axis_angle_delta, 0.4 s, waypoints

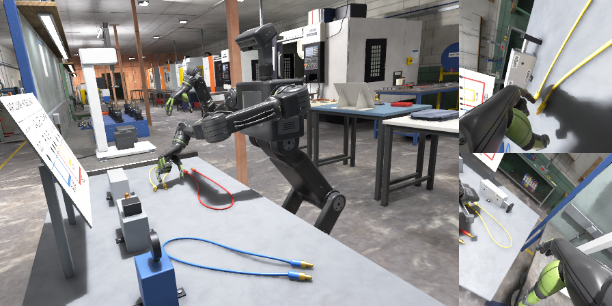R 289 -424 253, 0 0 -100, 100 0 0, 96, tips 15 -12 123, 21 106 124, 4 106 125, -13 107 122, -28 104 102. L 474 -43 37, 7 51 -86, -99 15 1, 48, tips 14 -4 124, 15 -89 124, 6 -44 74, -10 -40 66, -22 -39 59. Base. Camera 747 1100 420, -42 -87 -25, -89 45 -7

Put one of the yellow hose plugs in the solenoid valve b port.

right position: 0.0 0.1 0.0; thumb: 0.0 0.0 0.0; index: 0.0 0.0 0.0; middle: 0.0 0.0 0.0; ring: 0.0 0.0 0.0
left position: 0.0 0.1 -0.5; rotation: -0.96 0.15 -0.24 0.2; gripper: 4.8; thumb: 0.1 0.0 0.0; index: 0.0 0.0 0.0; middle: 0.0 0.0 0.0; ring: 0.0 0.0 0.1; little: 0.0 0.0 0.0
base: 0.0 0.0 0.0
